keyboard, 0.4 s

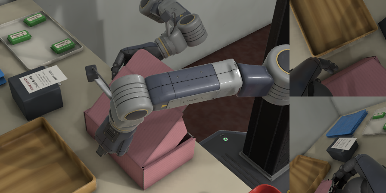R -67 720 863, -45 43 -78, -83 11 54, 0, tips 15 39 124, 23 53 125, 5 53 125, -10 43 56, -22 41 51. L -55 721 694, 26 64 73, 66 -67 35, 96, tips 15 12 123, 24 -105 124, 6 -106 125, -10 -40 66, -21 -38 59. Base. Camera 846, 0 67 74, 100 0 0

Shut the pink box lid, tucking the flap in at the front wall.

L> a1 f22 w18
